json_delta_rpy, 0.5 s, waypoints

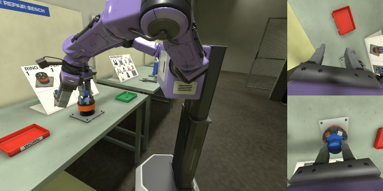R 558 24 145, 0 0 -100, 40 92 0, 37. L 556 255 206, 41 1 -91, 47 -86 21, 60. Base. Camera 266 741 432, -5 -93 -38, -100 3 6

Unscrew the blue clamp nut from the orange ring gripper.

{"right": {"position": {"x": 0.6, "y": -0.9, "z": 0.7}, "rotation": {"roll": 0.0, "pitch": 0.0, "yaw": 23.9}, "grip": 0.00}, "left": {"position": {"x": -0.1, "y": -0.1, "z": 0.1}}}
